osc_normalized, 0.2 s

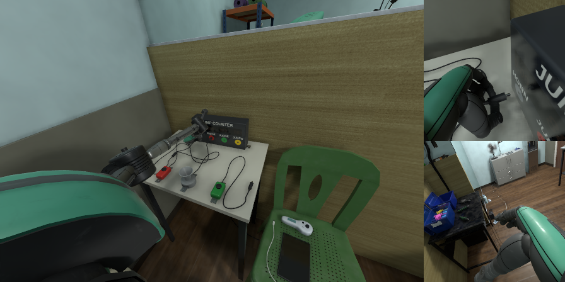R 383 -500 454, 78 -23 -59, -25 -97 4, 96, tips 15 -12 123, 21 106 124, 4 106 125, -13 107 122, -28 104 102. L 582 648 35, 43 14 -89, 33 -95 1, 1, tips 17 -36 106, 18 -58 108, 7 -45 63, -10 -42 56, -22 -41 51. Base. Head 42 27. Camera 133 61 499, 59 60 -54, 66 -74 -10

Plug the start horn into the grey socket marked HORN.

[0.000, 0.000, 0.000, 0.000, 0.000, 0.000, -1.00, 0.000, 0.000, 0.000, 0.000, 0.000, 0.000, 0.000, 0.000, 0.000, 0.000, 0.000, 0.000, 0.000, 0.000, 0.000, 0.004, 0.000, -0.001, 0.000, 0.000, 0.000, 0.99, 0.000, 0.000, 0.000, 0.000, 0.000, 0.000, 0.000, 0.000, 0.000, 0.000, 0.000, 0.000, 0.000, 0.000, 0.000, 0.000, 0.000, 0.000, 0.000, 0.000]
